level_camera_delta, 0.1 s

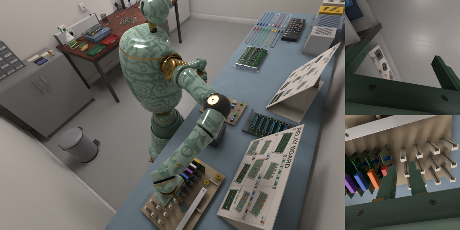R -107 738 185, 0 100 0, -64 0 -76, 22. L 96 991 1122, 0 100 0, -43 0 90, 110. Base. Camera 1697, -12 77 63, 99 15 0

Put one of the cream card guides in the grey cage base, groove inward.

R500520499500499500500 L500500500 B500500500
